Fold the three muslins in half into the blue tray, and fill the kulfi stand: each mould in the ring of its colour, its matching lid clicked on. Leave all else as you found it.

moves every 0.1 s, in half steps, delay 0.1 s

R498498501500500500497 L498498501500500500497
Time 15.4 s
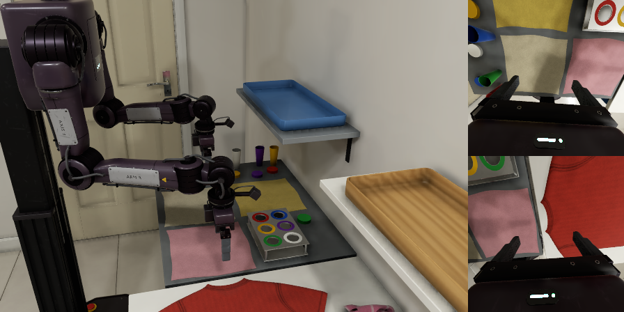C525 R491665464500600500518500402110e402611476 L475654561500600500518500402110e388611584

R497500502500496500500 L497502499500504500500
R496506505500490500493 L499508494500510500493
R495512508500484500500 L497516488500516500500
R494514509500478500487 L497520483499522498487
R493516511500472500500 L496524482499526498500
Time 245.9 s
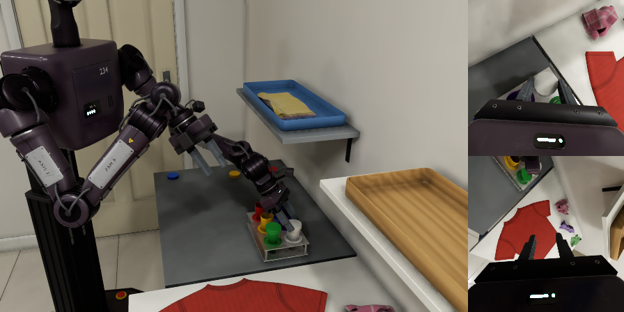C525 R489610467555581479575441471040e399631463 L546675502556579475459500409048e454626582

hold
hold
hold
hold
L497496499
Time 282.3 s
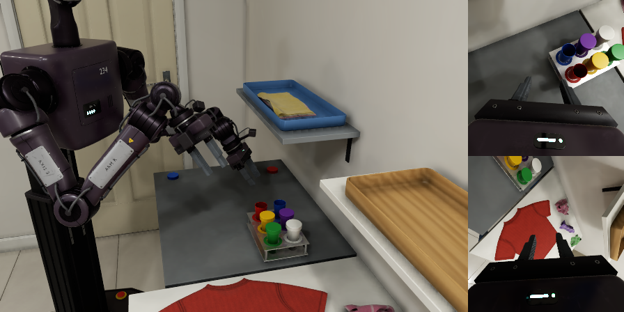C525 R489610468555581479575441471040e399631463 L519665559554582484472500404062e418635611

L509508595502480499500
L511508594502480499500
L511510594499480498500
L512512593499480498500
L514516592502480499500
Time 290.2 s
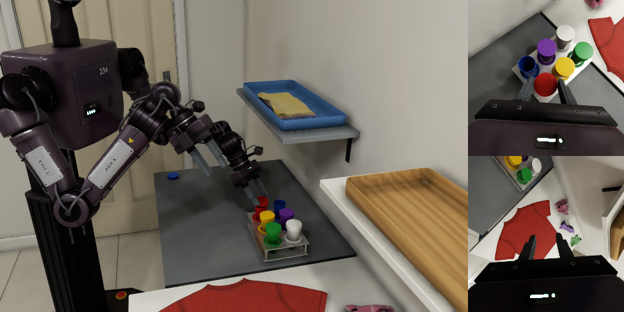C525 R489610468555581479575441471040e399631463 L523671530549581468446500416048e430635604

L500504500
L498506501
L497508499
L497508499
L497506499
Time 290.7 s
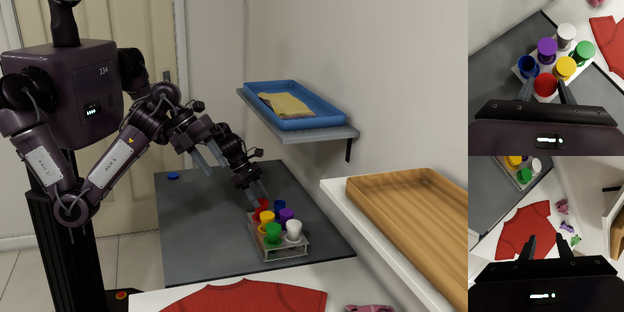C525 R489610468555581479575441471040e399631463 L523673530549581468446500416048e430635604

L497506499
L497506499
hold
L498500501
hold
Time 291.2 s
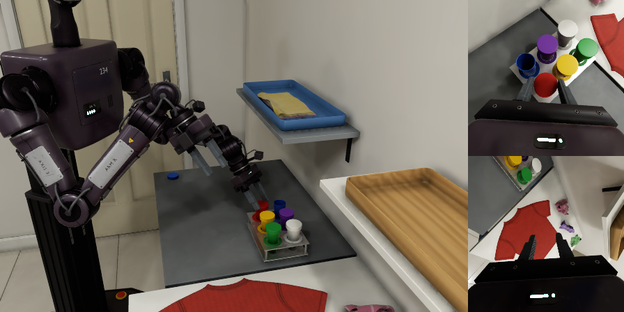C525 R489610468555581479575441471040e399631463 L523675530549581468446500416048e430635605

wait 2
L497504499
L496508500501500502500
L494514501
L494518501502500503500
L492524502
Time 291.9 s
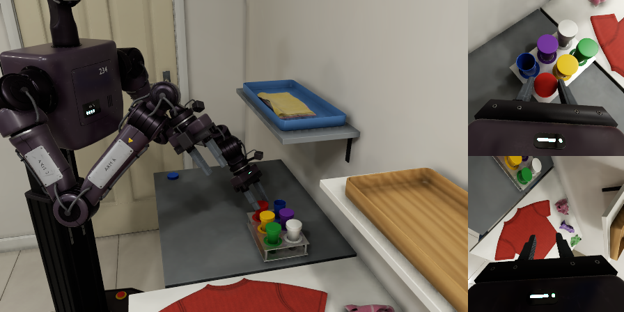C525 R489610468555581479575441471040e399631463 L523675530550581468446500416048e430635605

L492528502503500505500
L492532502504500507500
L490536504
hold
hold
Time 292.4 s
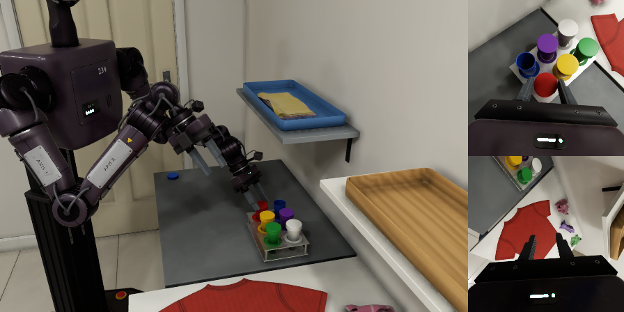C525 R489610467555581479575441471040e399631463 L523675530550581468446500416049e430635605

L493534504
hold
hold
L493528504
L493522504
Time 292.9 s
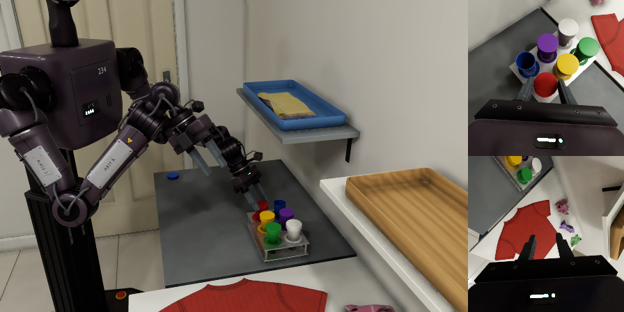C525 R489610467555581479575441471040e399631463 L523676530550581468446500416048e430635605

L495514503503500505500
L496506500502500503500
L496498500503500501500
L497492499502502499500
L498488501499502498500
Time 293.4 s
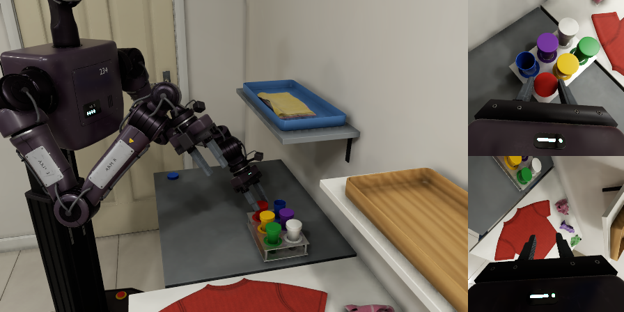C525 R490610467555581479576441471040e400631463 L523675530549582469446500416048e430635605

L499486498
hold
L499494498
hold
hold
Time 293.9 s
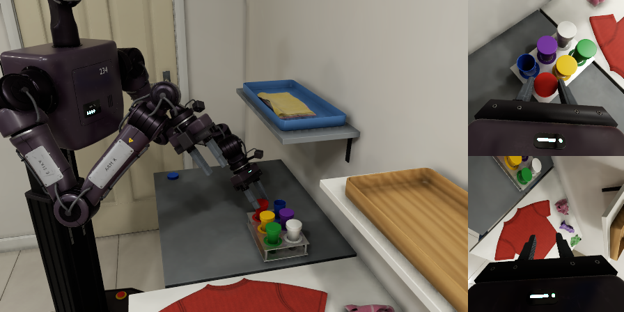C525 R489610468555581479575441472040e399631463 L523673530549581468446500416048e430635604

hold
L497502499
L497506499e507496507
L497508499
L498506501
hold
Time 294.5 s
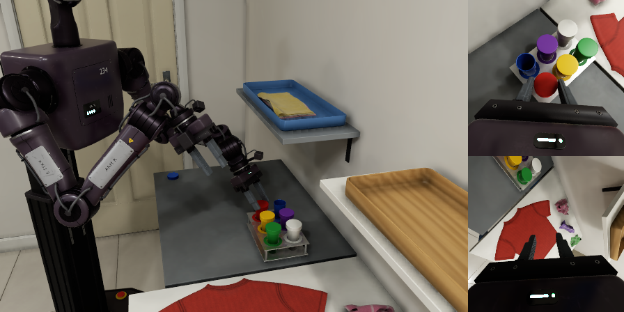C525 R489610468555581479575441472040e399631463 L523675530549581468446500416048e430635606

hold
hold
L497498499500500500510
L497498499500500500509
hold
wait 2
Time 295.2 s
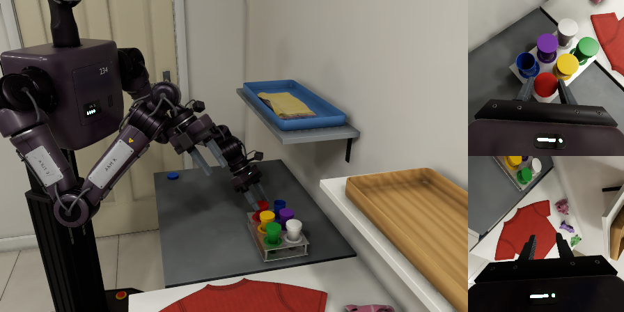C525 R489610468555581479575441471040e399631463 L523675530549581468446500416055e430635606

hold
L497496499
L496490500
L492482502
L490474506
L490468506
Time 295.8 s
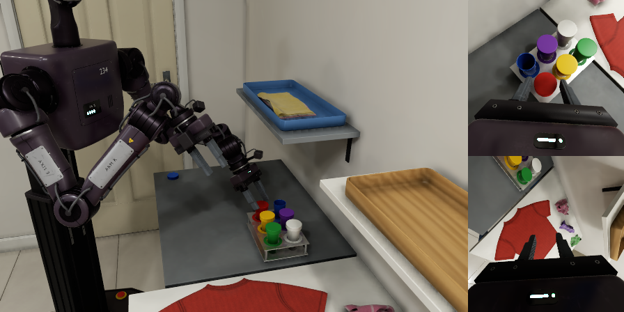C525 R489610468555581479576441471040e399631463 L522673530549581468446500416057e430635606

L489466505
L489472505
L490480504
L494488501
hold
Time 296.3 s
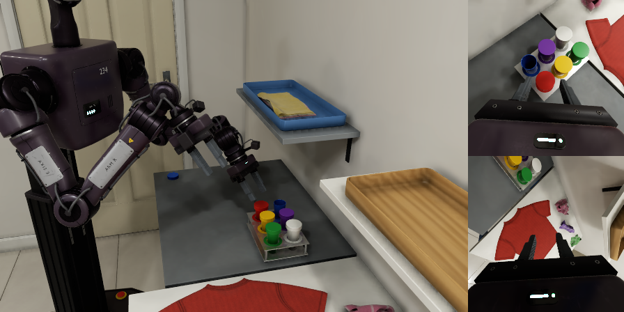C525 R489610468555581479575441471040e399631463 L520666532549581468446500416057e428636604

hold
L497498499
hold
R497498499
R497492499 L497500499
R497486499e502486499 Le502484508
R497480499e499478498 Le501472513
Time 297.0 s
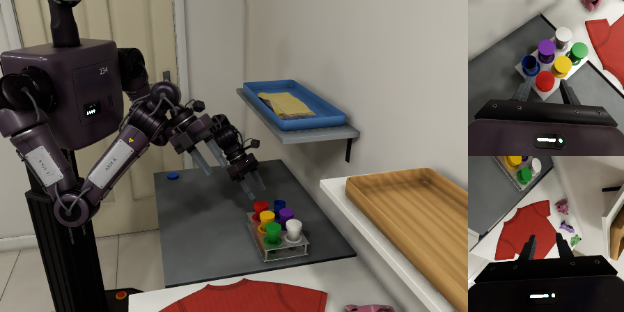C525 R489609468555581479575441471040e400631463 L520665532549581468446500416057e428636603

R496476500e498474501 Le501466513
R496470500e501470502 L497500499e501466513
R497466499e501466502 Le501460513
R499462498e500462500 Le502458511
R497460499e500460500 Le502456511
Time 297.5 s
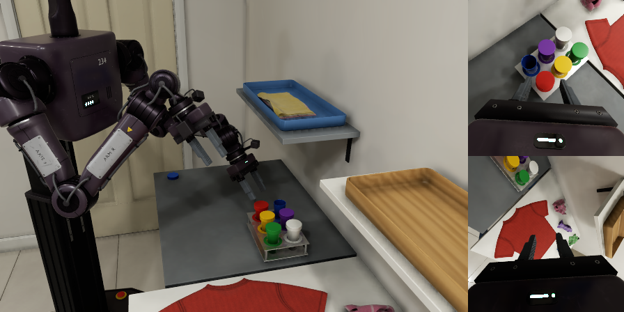C525 R489602468555581479575441472040e400624463 L520666532549581468446500416057e428627607

R497458499e503458501 Le502456508
R497458499e501458502 Le500458504
R496458498e501458502 Le501458502
R496460498e500460500 Le503458501
R497464499e500462500 Le504462500
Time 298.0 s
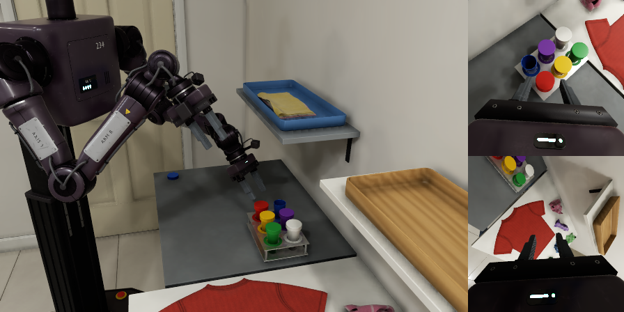C525 R490591468555581479575441471040e400612463 L520666532549581468446500416057e428615609

R497468499e500466500 Le503468498
R496472500e503472501 L497498499e502474496
R496476500e503476501 L497496499e502478496
R497480499e503482501 L497496499e502484496
R497488499e503488501 Le502490496
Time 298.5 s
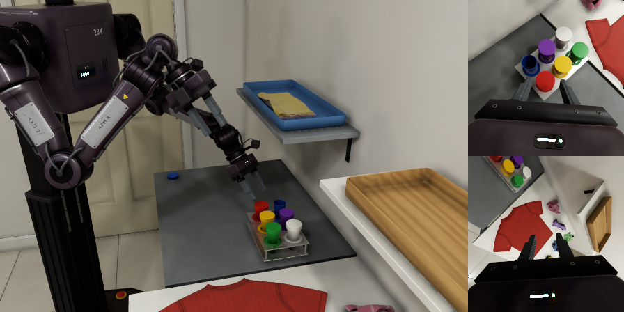C525 R489582468555581479576441472040e399604463 L520666532549581468446500416057e428606609

R497494499
hold
hold
L492498517499494498500
L485498537499488498503
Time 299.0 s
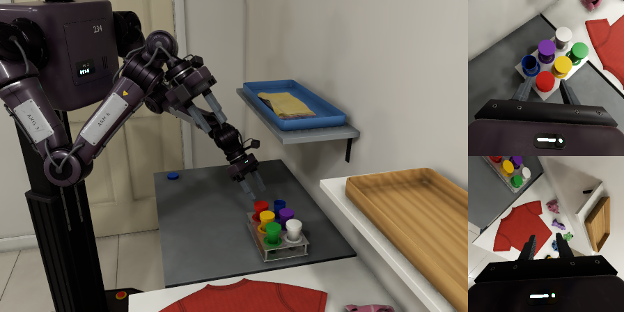C525 R490581468555581479576441471040e399603463 L520665532549581468446500416057e428605609

L478500556499482498500
L473502571501476497500
L467504581500472496500
L465504585500472496500
L461506585499470498500
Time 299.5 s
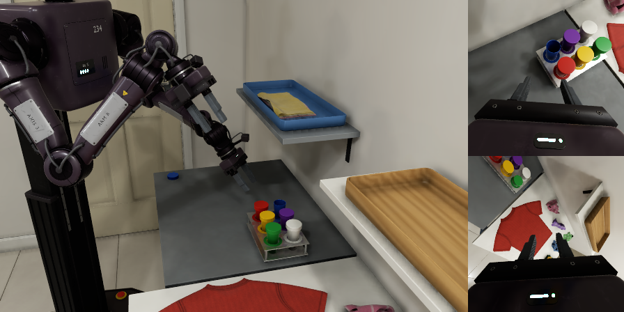C525 R489581468555581479575441472040e399603463 L513667551557579479465500406060e418603620

L458508584499468498500
L454510582501470497500
L454510582502470499500
L450512580500468500500
L446514577500468500500e460476522
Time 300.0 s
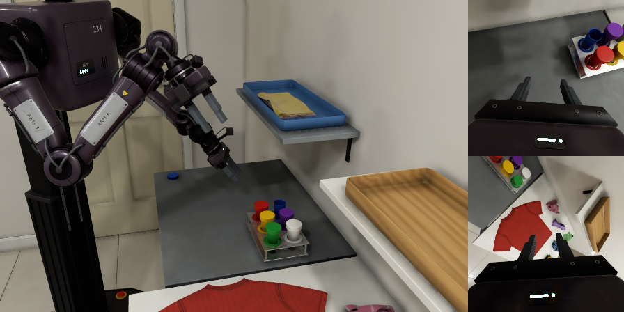C525 R489581468555581479575441471040e399603463 L502669574561579496493500400060e404596630

L444516574500468500500e462476519
L442516573502468499500
L440516570502468499500
L437518566500468500500
L437518562500468500500
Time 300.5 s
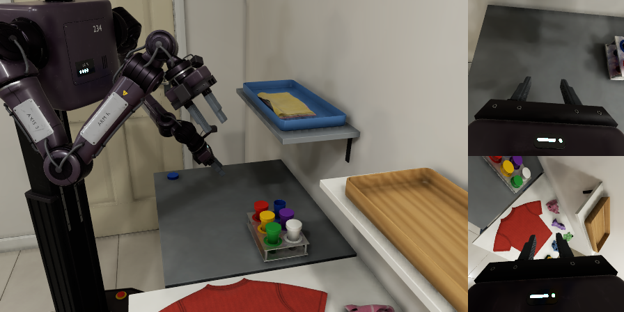C525 R490581468555581479576441472040e399603463 L486674594560579514523500403060e392590634

L438516559502468499500
L439514554502470499500e471494494
L439514546500470500500e473494493
L437514543501468502500
L438512540501468502500
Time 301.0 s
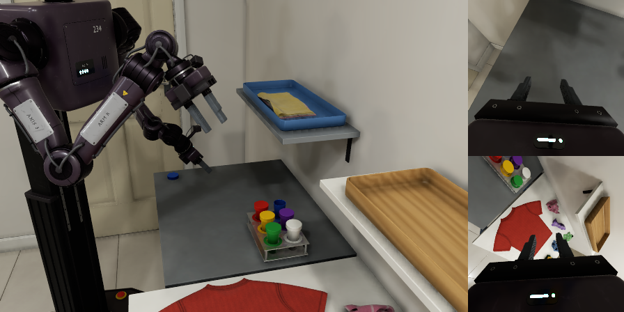C525 R490581468555581479576441472040e400603463 L470679609553579531551500414060e382587633

L439510538502468499500
L439510535502468499500
L440510532500470500500
L439510530500468500500e478500483
L440510528500468500500
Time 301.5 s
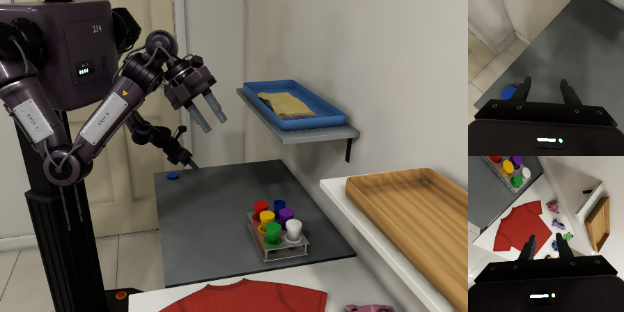C525 R489581468555581479575441471040e400603463 L454682619542579545574500432060e373586627

L441508522500468500500
L442506519500468500500
L442506517502470499500
L449506512502474499500
L459504506500478500500
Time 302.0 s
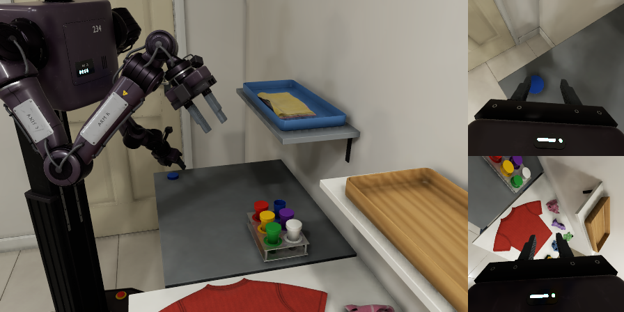C525 R489581468555581479575441471040e400603463 L438684625527579556590500457060e366587621

L472502503501484502500
L480502503501490502500
L491500501500496500500
hold
hold
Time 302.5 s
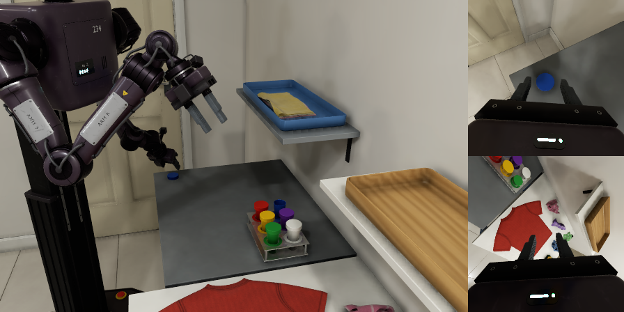C525 R490581468555581479575441471040e400603463 L433685626520579558594500467060e364587617

L497500499
hold
L498508501
L500518504e510506501
L501526506e512510500
L501530506e511512495
L501532506
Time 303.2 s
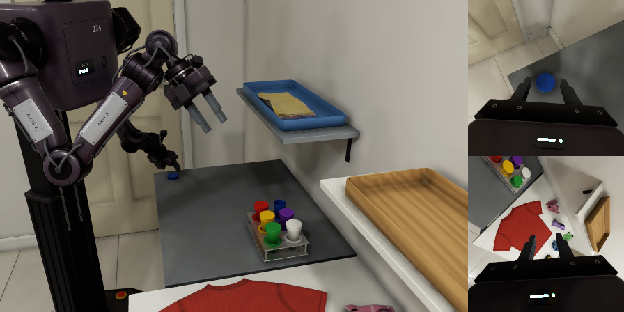C525 R489581468555581479575441471040e400603463 L433689627520578559594500467060e365589617

L501530506
L501524506
L500516504
hold
hold
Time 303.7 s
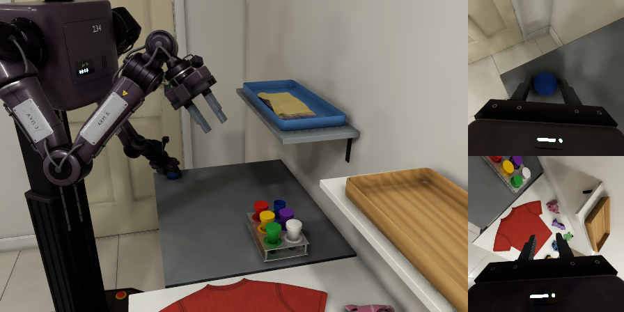C525 R489581468555581479576441471040e399603463 L434696628520578559594500467060e368592615

L497500499500500500494
hold
hold
hold
hold
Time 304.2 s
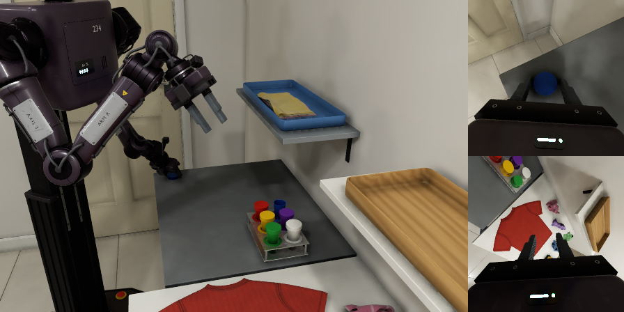C525 R489581468555581479575441471040e399603463 L434697628520579559594500467060e368592615

L497498499500500500494
hold
L498498501500500500494
hold
hold
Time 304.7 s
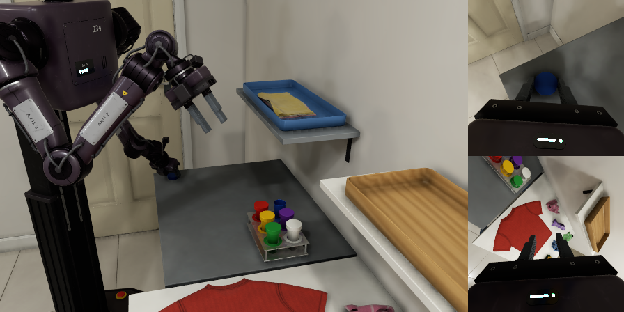C525 R489581468555581479575441471040e399603463 L434697628520579558594501467048e368592615

hold
hold
L502484496500504500500
L512468493500508500500
L528462488499516498500
L544466480499522498500
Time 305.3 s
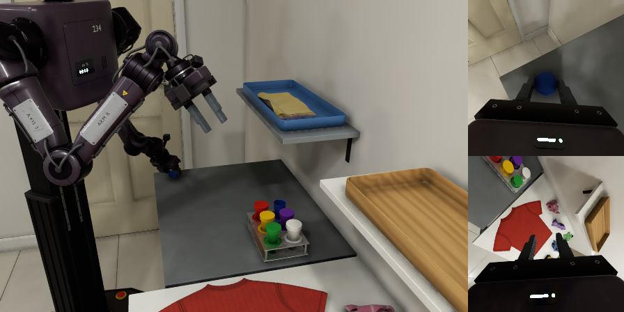C525 R489581468555581479575441471040e399602463 L436692627523579557593501463048e367590616

L557472474500528500500e524500528
L565478472502530499500e531504528
L566482469500530500500e531504523
L566484466500532500500
L565488465500532500500
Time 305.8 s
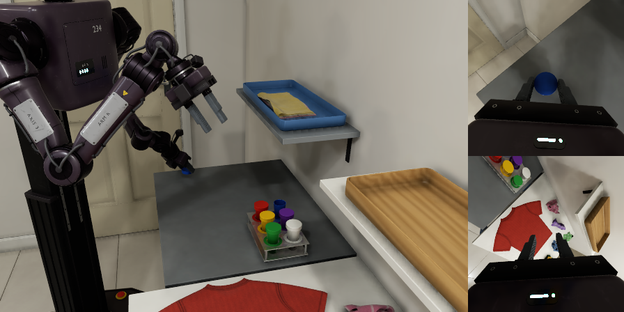C525 R490581468555581479576441471040e400603463 L453686620537579549579501439048e372590623

L565488465499530498500
L568486461499530498500
L567486459500532500500e538508516
L564484456500532500500e541506517
L562484455500530500500e536506513
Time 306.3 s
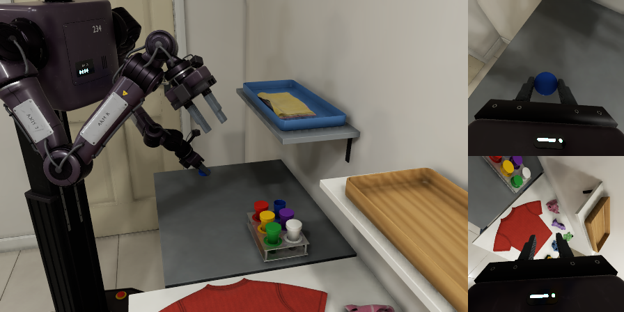C525 R489581468555581479575441472040e400603463 L472683610550579536558501418048e381592627

L560482452499530498500e534506510
L556482449499532498500
L553480449500532500500
L554480446500530500500
L553482444500530500500
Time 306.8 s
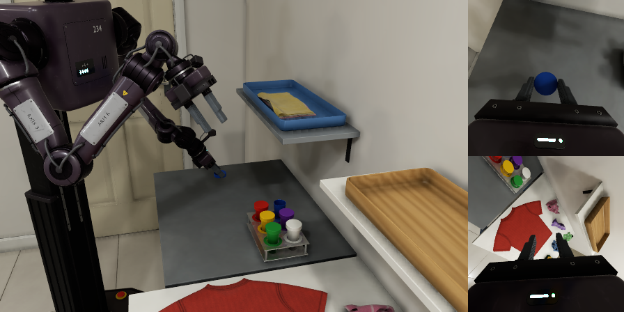C525 R489581468555581479575441472040e400603463 L488678596559579520532501405048e391593630

L552482443500532500500
L552482440500532500500
L554482439497530499500e545512493
L555484436497530499500
L555486433500530500500
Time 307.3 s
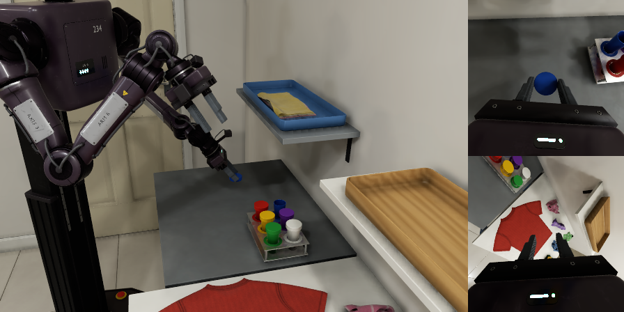C525 R490581468555581479575441472040e400603463 L503674580562578502503500400048e401596629

L556486431500530500500
L558486430500528500500
L558486430500526500500
L558488430500526500500
L555490429500524500500
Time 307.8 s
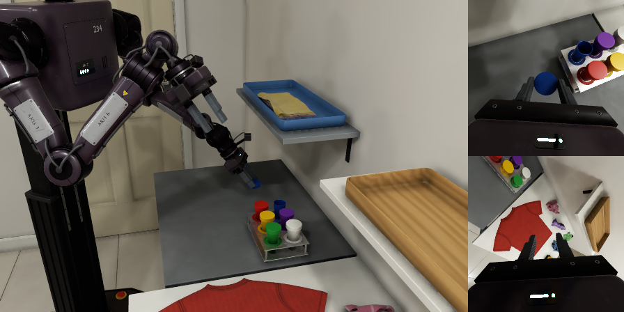C525 R490581468555581479575441472040e399603463 L520671561560579486477500403048e415602622

L553490430500522500500
L551492426500522500500
L548494426500520500500
L536498433500516500500
L527500444500512500500
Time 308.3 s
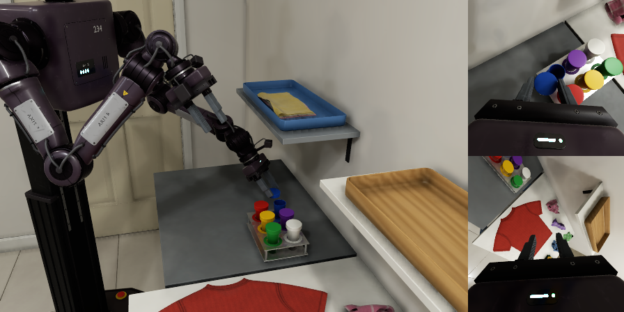C525 R490581468555581479575441472040e399603462 L535670541556579474457500410048e431605608

L516500462499508498500
L509500476499504498500
L503500489500502500500
hold
hold
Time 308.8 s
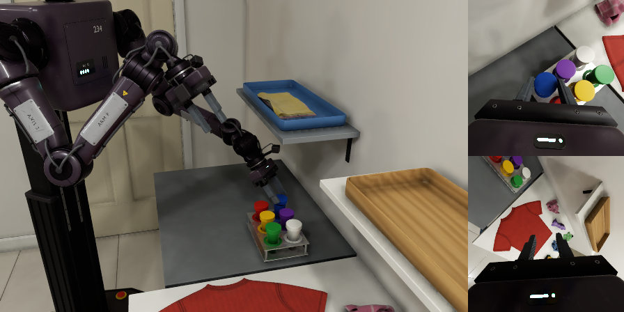C525 R489581468555581479575441472040e399603462 L539670534554579471452500412048e438604601

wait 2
L496500500
L497502502
L497506502
L498506501
L497506499
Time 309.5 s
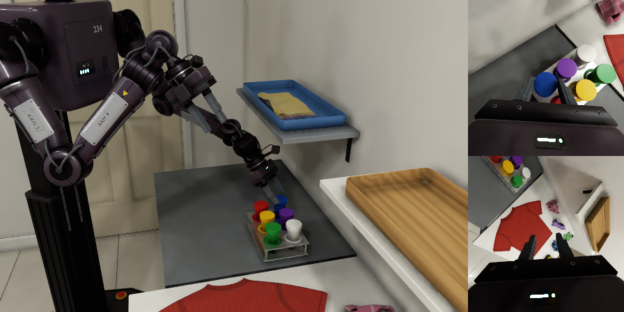C525 R489581468555581479575441471040e399603463 L539672534554579471452500412048e438605601

L497506499
L497506499
L497506499
L497506499
hold
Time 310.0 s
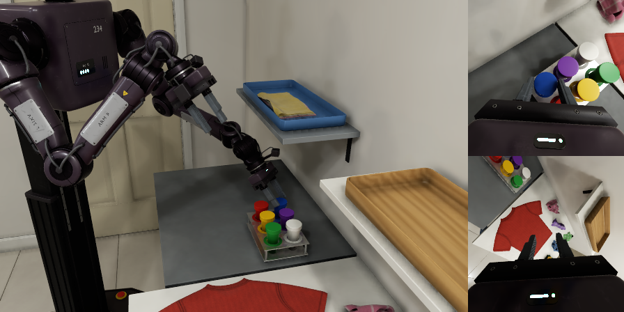C525 R490581468555581479575441471040e399603463 L539674534554579471452500412048e438605600

L497500499
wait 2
L496504500
L496508500501500502500
L494514501
L494518501502500503500
L493524504503500505500
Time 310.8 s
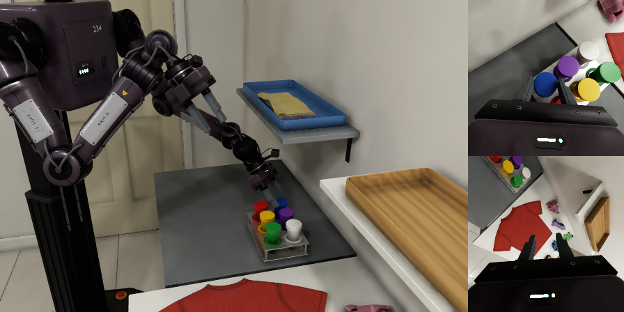C525 R489581468555581479575441472040e399603463 L539675534555578471452500412048e438605599

L492528502
L489532505
L487534506504500507500
L490534506
hold
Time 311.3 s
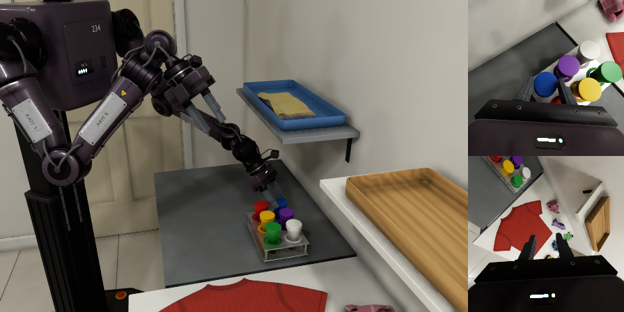C525 R489581468555581479575441471040e399603463 L539675534555578471453501412049e438605599

L489530505
hold
hold
L489524505
L490518504
L492512502500500504500
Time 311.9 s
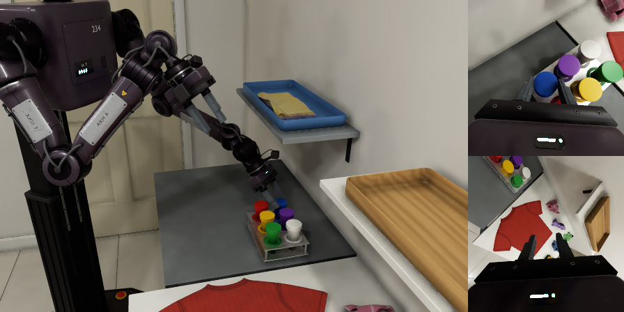C525 R489581467555581479575441471040e399603463 L539676534555579471453501412048e438605599

L495504503
L496496500501500502500
L496490500500500500500
L497484499
L500484500
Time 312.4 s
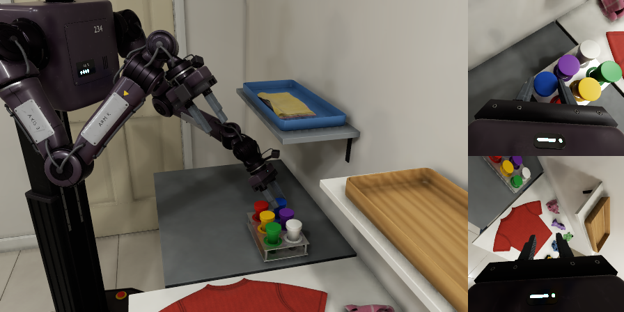C525 R490581468555581479576441472040e400603463 L538675534554579471453500412048e438605599

hold
hold
L497498499
hold
hold
L497502499
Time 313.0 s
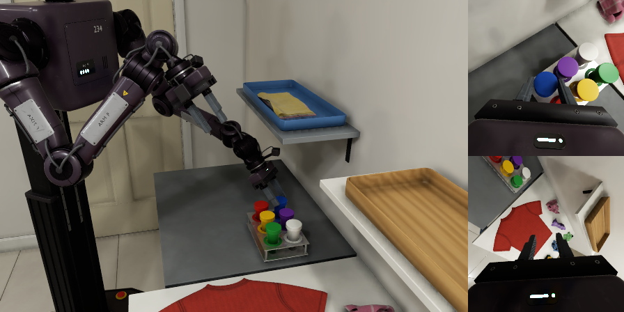C525 R490581468555581479576441472040e399603463 L539673534554579471453500412048e438605600

L497506499
L497508499
L497508499
hold
hold
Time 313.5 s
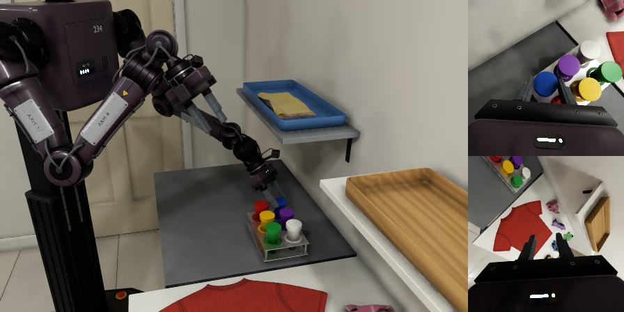C525 R490581468555581479575441472040e399603463 L539675534554579471453500412048e438605599

hold
L497498499499500498510
L497498499499500498509
hold
hold
hold
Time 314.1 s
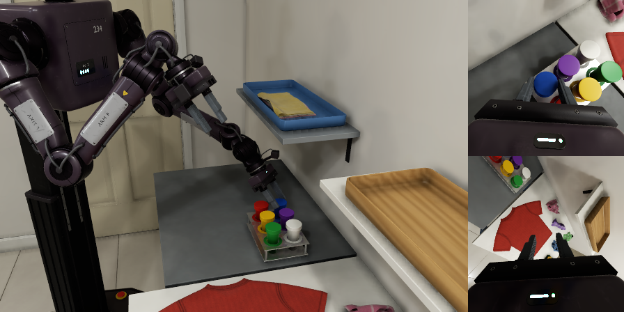C525 R489581468555581479575441472040e399603463 L539676534554578470452500412048e438605599

hold
L497490502
L492478502
L485464507e498496520
L480450510
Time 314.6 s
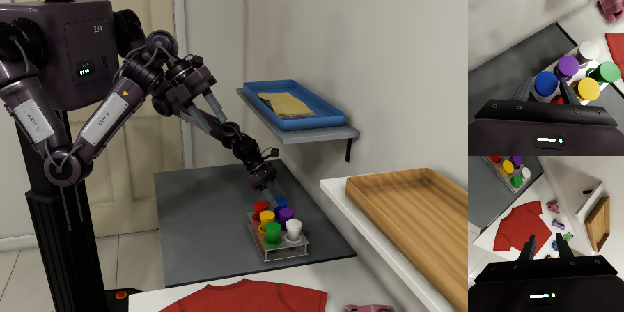C525 R490581468555581479576441471040e399603463 L538673534554578470453500412057e437605600

L469448514500500500508
L454458524501498502500
L444468534501494502519
L440476537501492502500
L439480538501492502516
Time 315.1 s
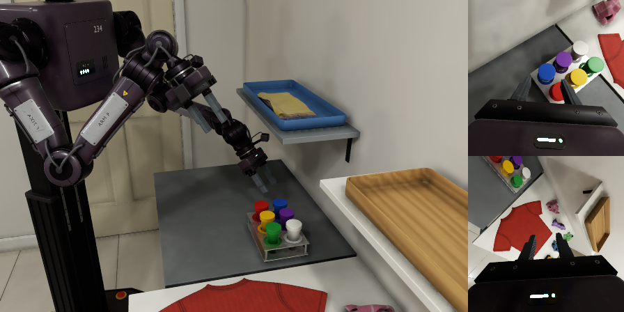C525 R490581468555581479576441471040e399603463 L528662540555579472454500411068e429604611

L439480538501490502500
L441478538501490502507
L440476537501492502500
L441474538501492502505
L440476539502490503500
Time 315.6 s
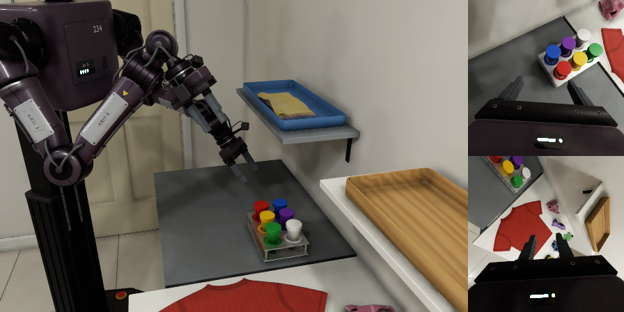C525 R490581468555581479576441471040e399603463 L512656551555580477462500407091e415601623

L440476539502488503505
L440476537502490503500
L444478534502490503500
L452480529501492502500e469474526
L465484524501494502503e478478521
